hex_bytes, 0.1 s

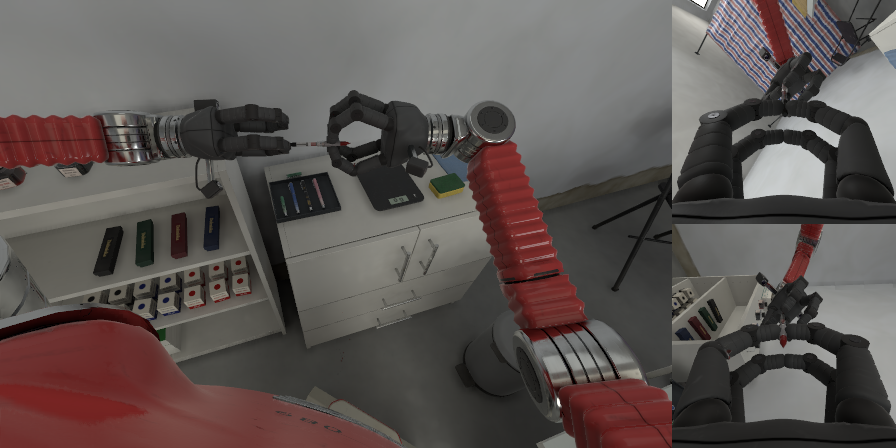R -16 261 384, -100 0 -4, 0 -100 1, 2, tips 18 -9 130, 18 9 131, -18 6 129, -18 -6 129. L -65 249 377, 100 -2 3, -1 68 74, 0, tips 18 8 130, 18 -8 130, -18 -6 130, -18 6 130. Camera 1486, 0 77 63, 100 0 0

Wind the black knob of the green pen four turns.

800800800800800800FFF80080080080080080080080080080080080080A7D7808800804A76FFF800800800800800800800800800800800800
